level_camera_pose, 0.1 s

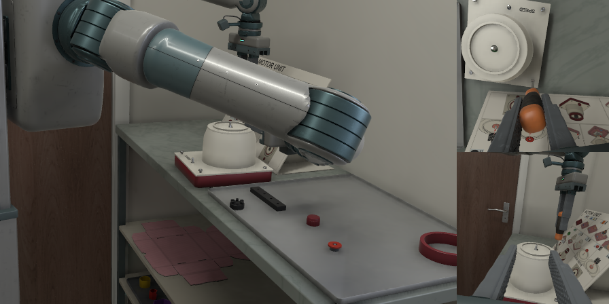R 95 356 1477, -42 5 91, 91 0 42, 50. L 68 350 1767, 0 100 0, -60 0 80, 29. Base. Camera 554, 2 28 96, 100 -5 0
R524589619458505591591500542050 L517587692500600500440500580029 B500500500

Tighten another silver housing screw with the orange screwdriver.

L517587692500600500403500525019
